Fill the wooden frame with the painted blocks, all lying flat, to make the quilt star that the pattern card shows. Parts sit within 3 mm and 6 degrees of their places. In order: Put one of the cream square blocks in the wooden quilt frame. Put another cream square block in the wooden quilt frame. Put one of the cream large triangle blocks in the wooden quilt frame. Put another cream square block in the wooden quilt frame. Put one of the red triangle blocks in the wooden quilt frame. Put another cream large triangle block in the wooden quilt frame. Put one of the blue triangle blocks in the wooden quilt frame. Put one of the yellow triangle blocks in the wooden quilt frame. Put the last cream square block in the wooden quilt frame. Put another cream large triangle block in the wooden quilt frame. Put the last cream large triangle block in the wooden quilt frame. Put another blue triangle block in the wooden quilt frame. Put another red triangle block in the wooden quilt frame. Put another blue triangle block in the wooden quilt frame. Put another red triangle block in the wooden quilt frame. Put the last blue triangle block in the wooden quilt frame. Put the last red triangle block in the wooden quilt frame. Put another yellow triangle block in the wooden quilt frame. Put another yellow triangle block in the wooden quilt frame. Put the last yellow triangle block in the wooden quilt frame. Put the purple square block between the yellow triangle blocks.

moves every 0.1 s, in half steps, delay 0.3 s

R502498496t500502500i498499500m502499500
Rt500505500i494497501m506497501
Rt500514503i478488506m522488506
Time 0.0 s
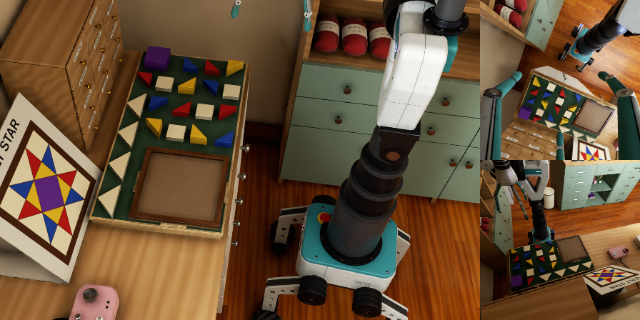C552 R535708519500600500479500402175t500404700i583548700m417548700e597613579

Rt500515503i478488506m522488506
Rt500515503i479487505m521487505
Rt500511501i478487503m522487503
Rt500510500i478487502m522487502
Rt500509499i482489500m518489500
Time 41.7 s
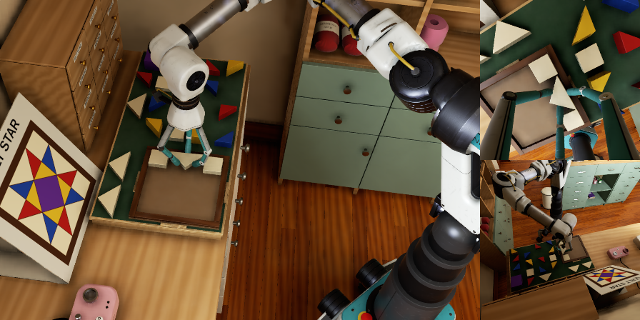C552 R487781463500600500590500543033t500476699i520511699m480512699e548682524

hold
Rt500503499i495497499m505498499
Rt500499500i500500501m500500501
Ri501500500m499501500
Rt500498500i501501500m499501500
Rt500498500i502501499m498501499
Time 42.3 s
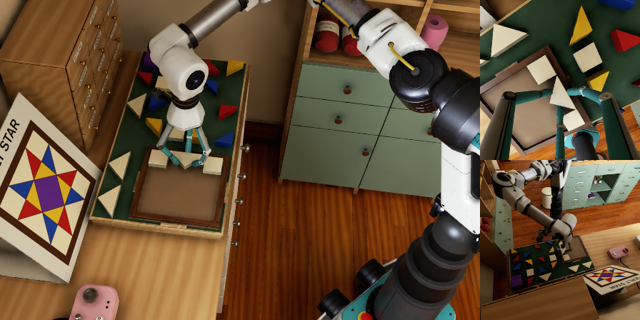C552 R487781464500600500591500541034t500476699i520511700m480512699e548682524

Rt500497500i502501500m498501500
R503498499t500498500i503502500m498502500
Rm498501500
R503494499m498501500
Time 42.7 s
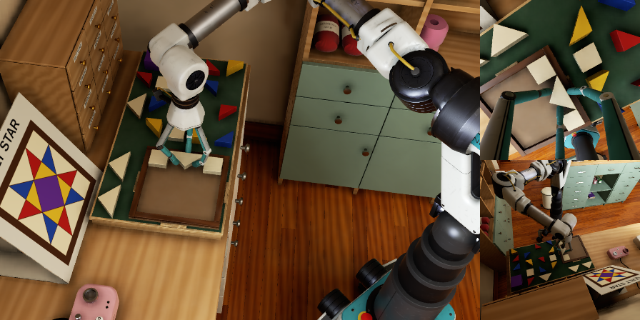C552 R487781464500600500591500541038t500474699i522512700m479513699e548682524

R503484499
R500474509500496500500
R496462527500490500500e515494509
R487462560500476500500
R477470600499460502500
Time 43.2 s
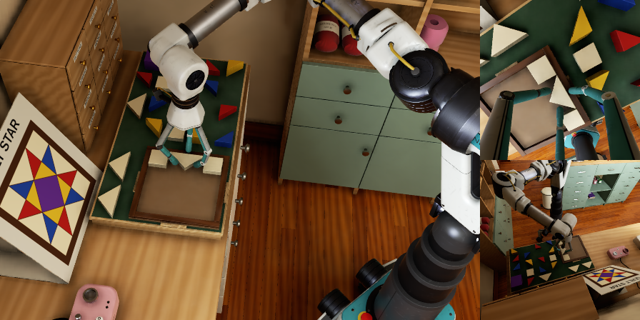C552 R487781464500600500591500541043t500472699i524514700m476514699e548682524

R470478630499446502500
R466486647500438500500
R464486656502436501500
R463488657502434501500e527492513
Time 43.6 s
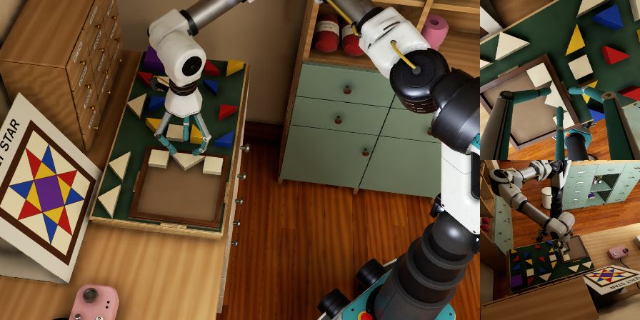C552 R485776471500600500587500550044t500472699i525514700m475514699e552679526

R463490657501434503500e519502511
R463492657499434502500e510510507
R463496657499434502500e495520502
R463500657502434501500
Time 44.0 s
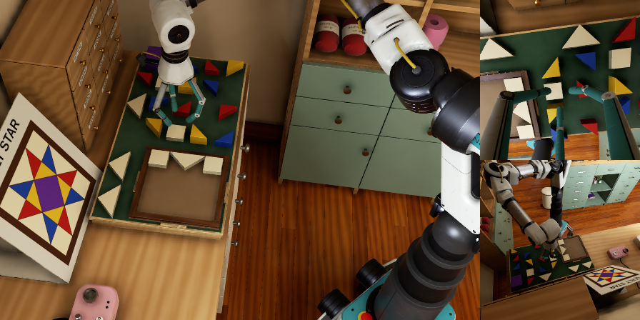C552 R478774497500600500562500579044t500472699i525514700m475514699e559675529

R467500644502438501500
R475500619502448501500
R485500584501464503500
R491498547501478503500
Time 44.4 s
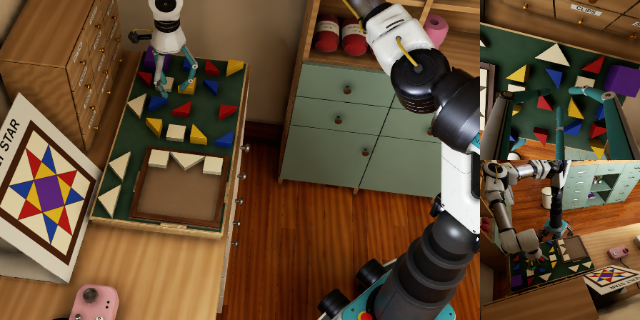C552 R472774522500600499531501595044t500472699i525514700m475514699e559678529

hold
R501496507502496501500
hold
hold
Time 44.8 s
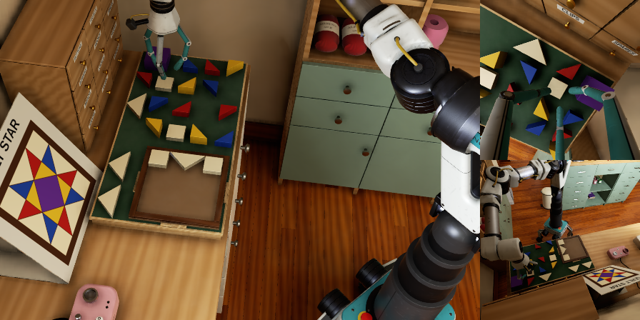C552 R469774535500600499512501599044t500472699i525514700m475514699e557679529

hold
Rt500493501i497498500m503498500
hold
Rt500493501
Rt500493501
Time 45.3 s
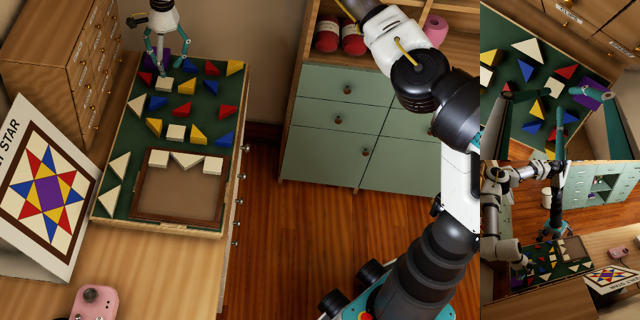C552 R469774536500600500511500599044t500472699i525514700m475514699e557679529

Rt500494500
Rt500495500
Rt500495500
Rt500495500
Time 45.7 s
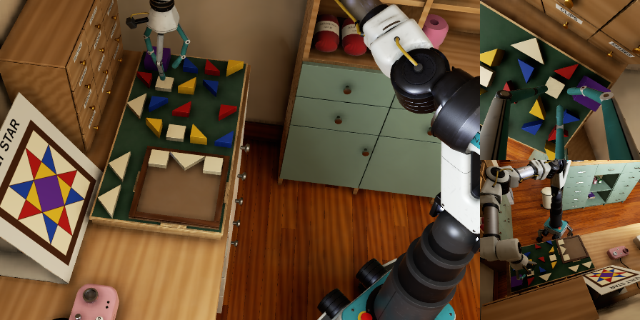C552 R469774536500600500511500599046t500462701i522512700m478512699e557679529

Rt500495500
Rt500496499
Rt500496499
Rt500496499
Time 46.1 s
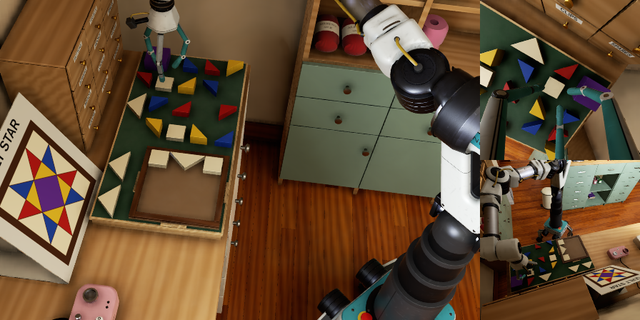C552 R469774536500600500511500599050t500455700i522512700m478512699e557679529

Rt500497500
Rt500498500
hold
hold
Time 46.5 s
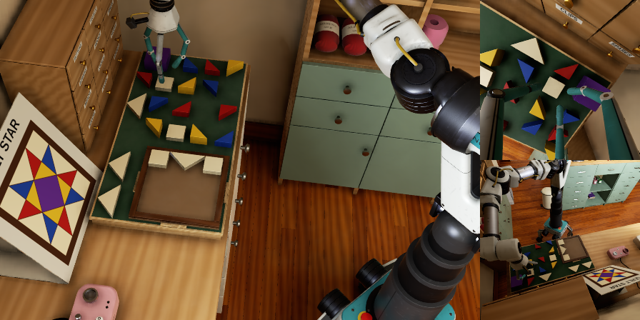C552 R469774536500600500511500599054t500449699i522512700m478512699e557679529

hold
R504498497
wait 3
R503512499
R504528497
R504542497
R502544496
R503536499
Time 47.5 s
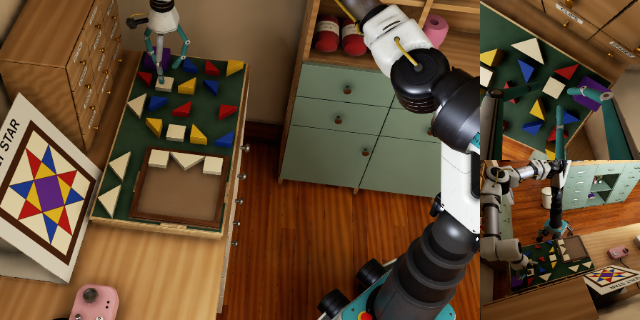C552 R469775536500600500511500599054t500449699i522512700m478512699e557680529

R503526499
R503514499
hold
hold
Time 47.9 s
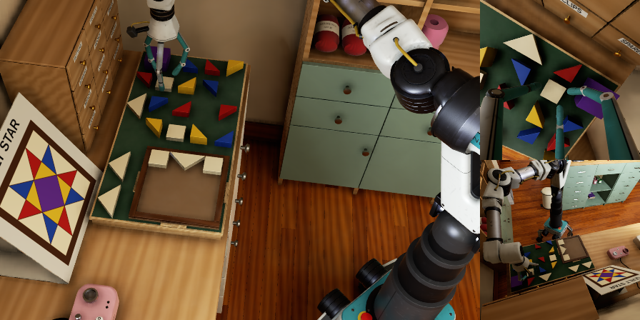C552 R469782536500600500511500599054t500449699i522512700m478512699e555681528

hold
hold
Rt500506500i496498500m503498500
hold
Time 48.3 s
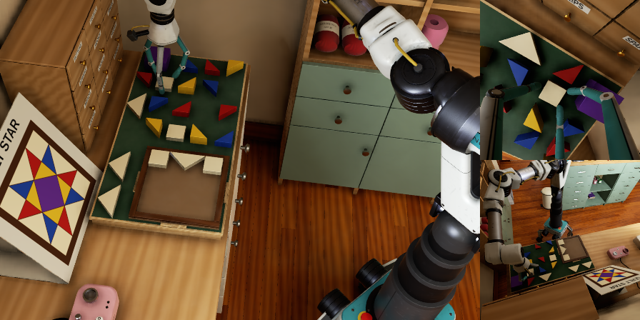C552 R469784536500600500511500599054t500449699i522512700m478512699e555682528

Rt500506500
Rt500504500m502499500
Rt500504500
Rt500505500i499499500
Rt500506500i498499500m502498501
Ri497498500
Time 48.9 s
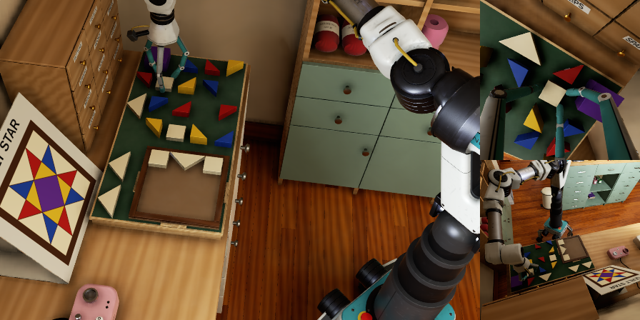C552 R469784535500600500511500599045t500456700i518511700m482511699e555682528

Ri497496499m502497500
Rt500505499i497495498m502496499
Ri498494498m502495498
hold
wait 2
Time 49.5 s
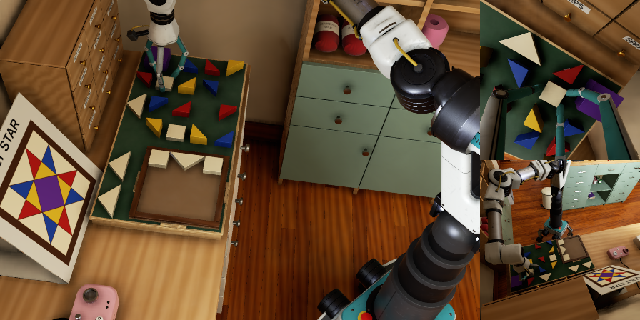C552 R469784536500600500511500599043t500457700i517511699m482511700e555682528

R510464478
R517436455
R530434413e525480512
R542456374
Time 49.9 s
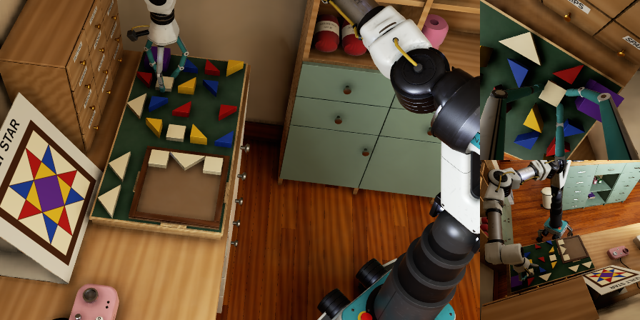C552 R469783535500600500511500599043t500456699i517510699m483510699e555681528

R548478346
R554490335
R555494331
R555496331e484504492
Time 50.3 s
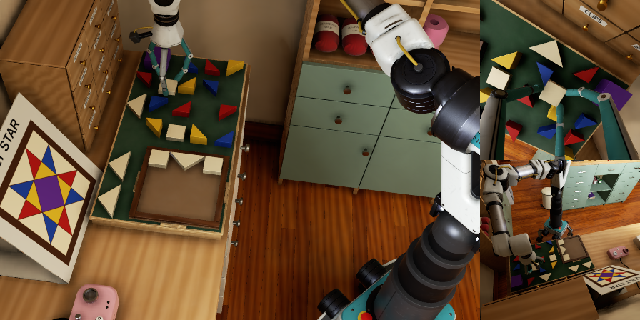C552 R474776519499600500511500599043t500456699i517510699m483510699e560677530

R553496331e476516491
R554498329
R554496329
R556498330
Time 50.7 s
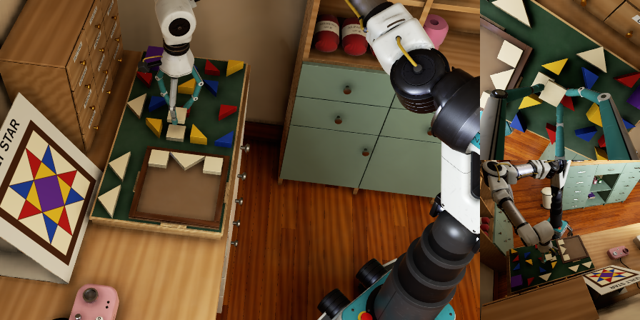C552 R481775496499600501511499599043t500456699i517510699m483510699e560675530

R555502331
R555508331
R555512331
R554514335
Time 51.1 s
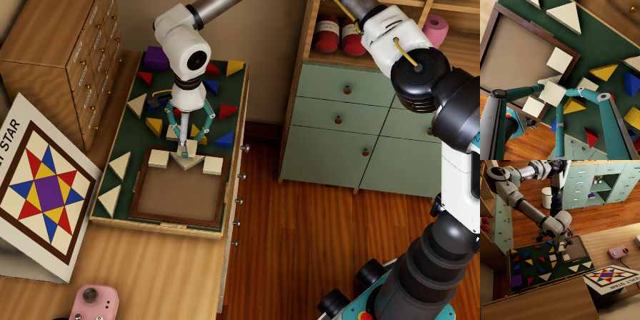C552 R489775469500600500511500599043t500456699i517510699m483510699e554679527

R545512358
R538510387
R524504430
R515500463
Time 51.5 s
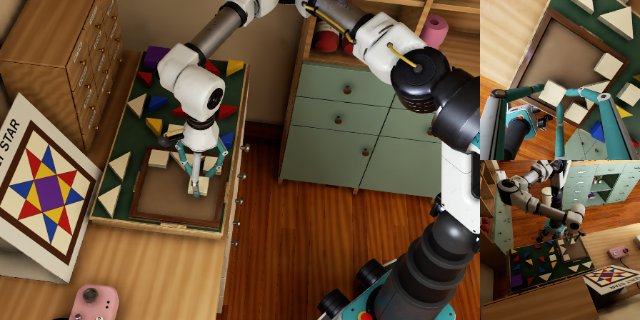C552 R497778440500600500511500599043t500456699i517510699m483510699e539690517

hold
R504498495
hold
hold
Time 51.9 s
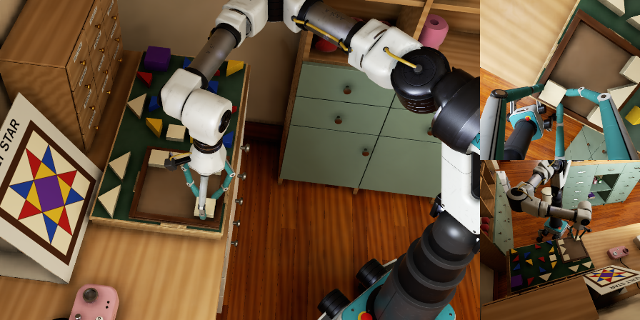C552 R500779432500600500511500599043t500456699i517510699m483510699e535694513

R502504501500502500500
R502508501
R502512501
R503512499
R504508497
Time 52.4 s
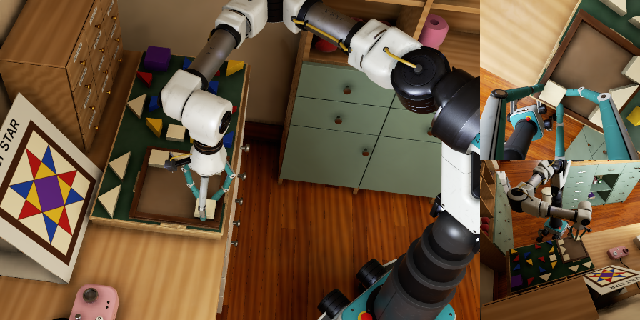C552 R500779431500600500511500599043t500456699i517510699m483510699e535695513

R504504495
hold
hold
hold
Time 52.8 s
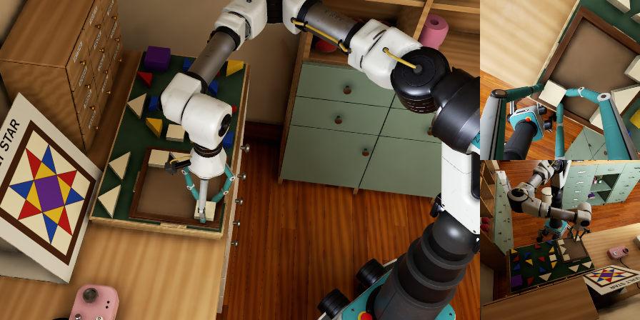C552 R500781431500600500512500599043t500456699i517510699m483510699e534695512

Rt500493500i503502500m496502500
hold
Rt500493500i503501499
Rt500493500i503501500m499500500
Rt500496500m500499500
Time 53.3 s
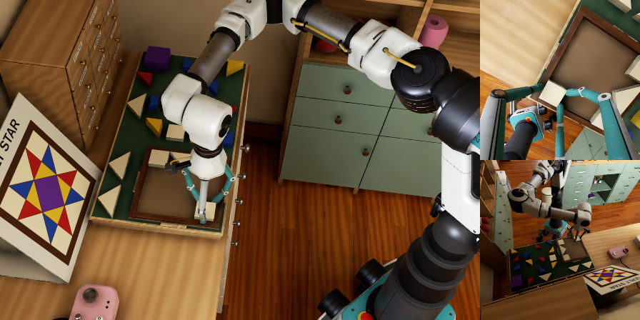C552 R500781431500600500512500599046t500454699i518511699m481511699e534695512

Rt500500501i501501500m501499500
Rt500503500m502498500
Rt500503500m502499501
Rt500503499
hold
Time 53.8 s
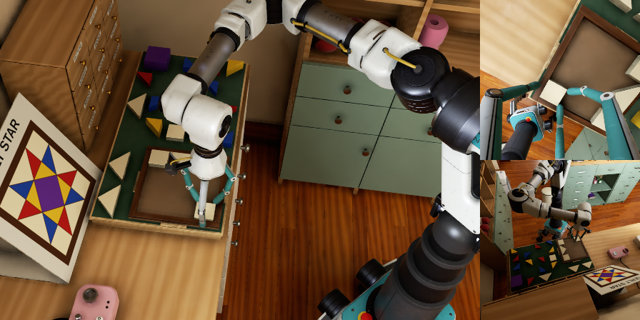C552 R500782431500600500512500599054t500447700i521512699m480511699e534695512

Rt500501500m500499499
Rt500499500m499500499
Rm497500499
hold
Rm499500500
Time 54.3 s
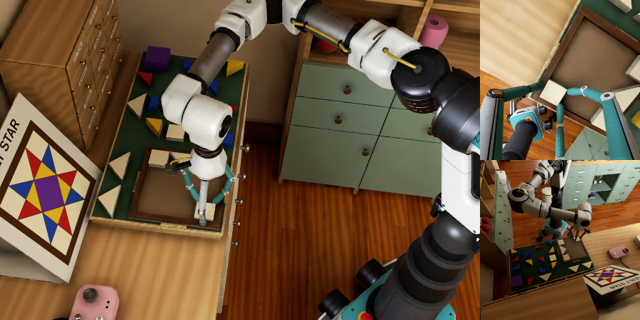C552 R500781431500600500512500599051t500451699i521512699m481511700e534695512

R504496500m501499500
R504488500m502499500
R503478504m503499501
R496466518m501500500
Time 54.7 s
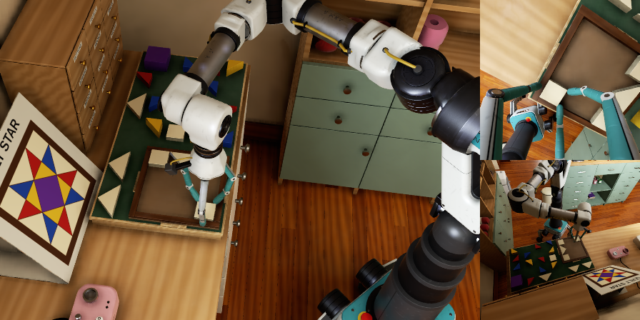C552 R500781431500600500512500599053t500450699i521512699m480511699e534695512

R487460541m499501500
R476466579i500500501m498501500
R463478615t500499500m498501500
R455486642e576440560
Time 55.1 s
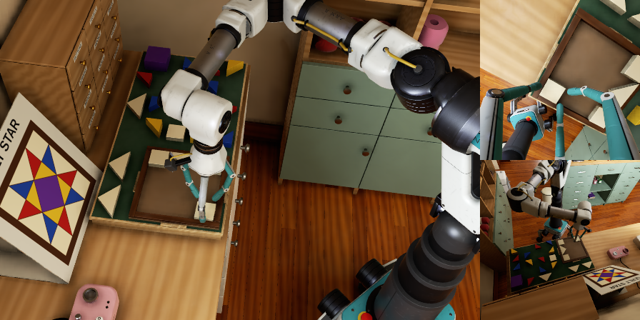C552 R500778432500600500512500599051t500450699i521512699m482511700e535695513

R452490654e575444553
R448492657m499500500e571454547
R449494659
R448498661
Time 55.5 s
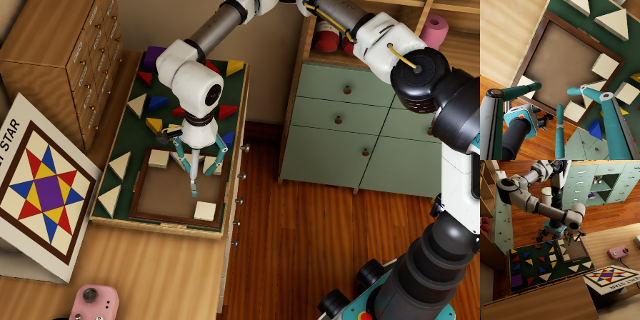C552 R494775450500600500512500599053t500449699i521512700m480512700e543687520

R450502658
R456504634502498501500
R466506605
R480502566
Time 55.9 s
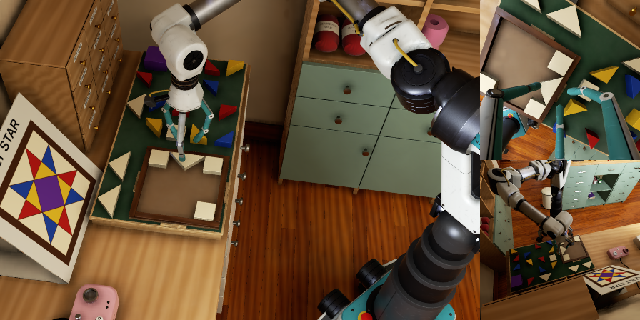C552 R485775475500600500512500599054t500449699i521512700m479512700e553680527

hold
R498498513
hold
hold
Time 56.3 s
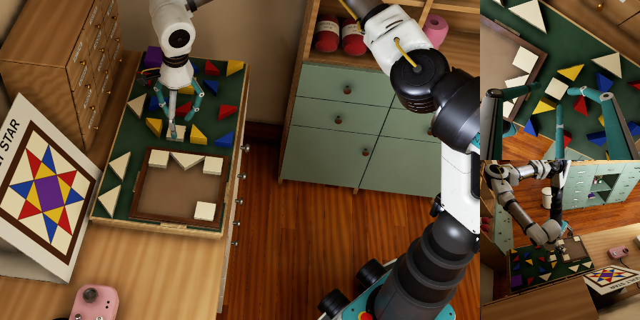C552 R480776491500600500511500599054t500449699i521512700m479512700e557677528

hold
R503510499
R503522499
R503534499
R503534499
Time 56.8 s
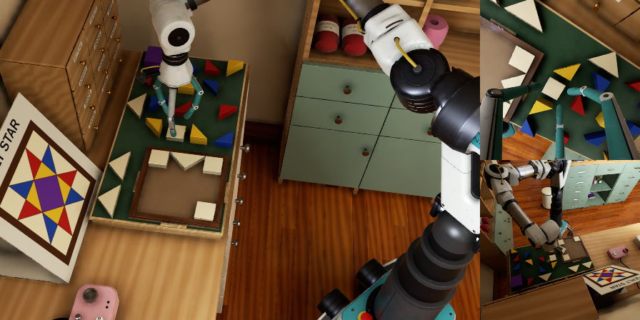C552 R480776492500600500511500599054t500449699i521512700m479512700e557677529

R503528499
R503520499
hold
hold
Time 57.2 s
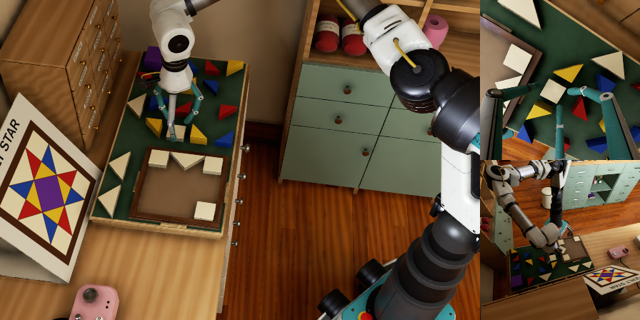C552 R480782492500600500511500599054t500449699i521512700m479512700e556678528

hold
hold
Rt500505500i496498500m504498500
hold
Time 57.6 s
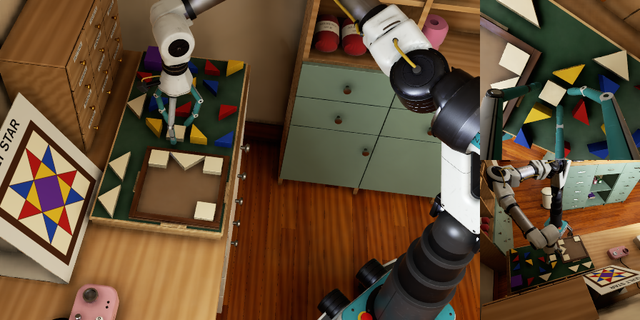C552 R479784492500600500511500599054t500449699i521512700m479512700e555678528

Rt500505500
Rt500504500
Rt500504500
Rt500504501
Rt500504501i500499500
Ri499498500
Rt500505499i499497499m500498499
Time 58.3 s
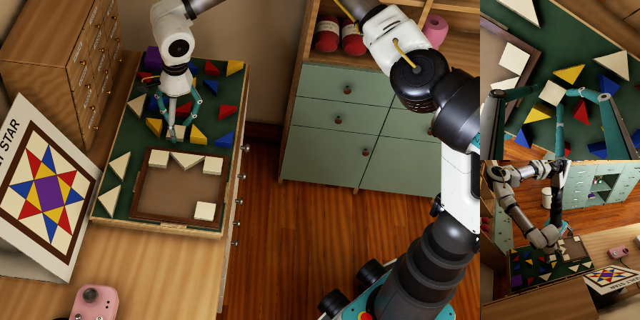C552 R479784492500600500511500599044t500455699i517511700m483510700e555678528

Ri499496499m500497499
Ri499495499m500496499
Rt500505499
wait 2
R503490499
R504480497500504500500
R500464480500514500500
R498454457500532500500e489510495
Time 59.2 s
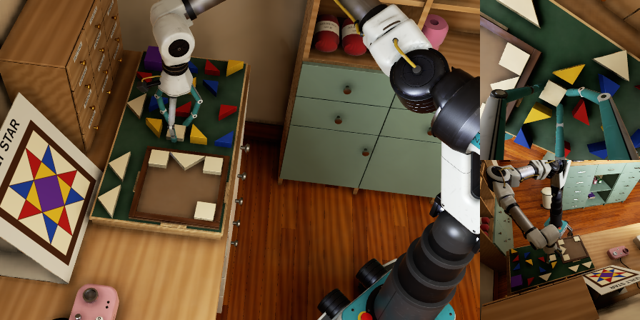C552 R479784492500600500511500599043t500456699i517510699m482510699e555678528

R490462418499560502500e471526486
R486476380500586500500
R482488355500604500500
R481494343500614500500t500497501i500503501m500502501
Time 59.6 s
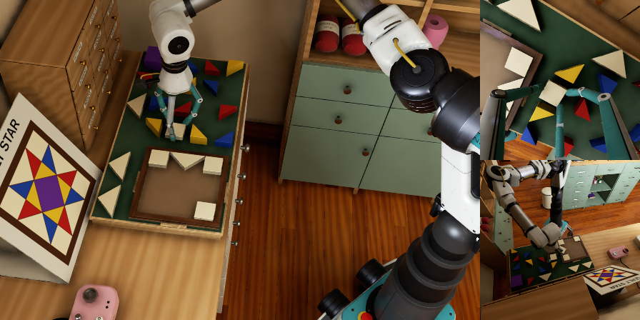C552 R479780489500600500517500599043t500456699i517510699m482510699e555678528

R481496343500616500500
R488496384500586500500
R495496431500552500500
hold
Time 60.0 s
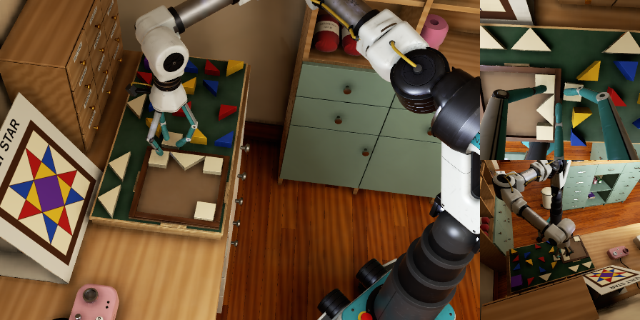C552 R476777470500600500562500578038t500461699i517507699m482507699e546685522

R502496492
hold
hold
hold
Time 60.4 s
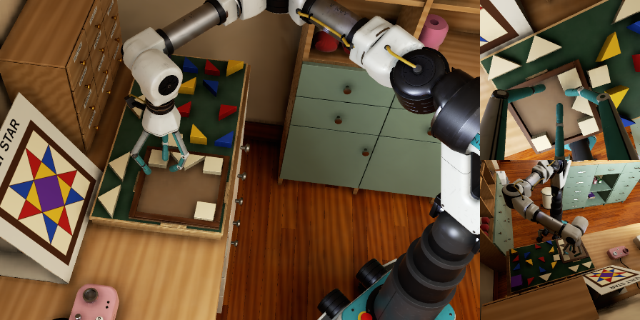C552 R474777455500600500586500550041t500458700i517509700m482509700e538691517

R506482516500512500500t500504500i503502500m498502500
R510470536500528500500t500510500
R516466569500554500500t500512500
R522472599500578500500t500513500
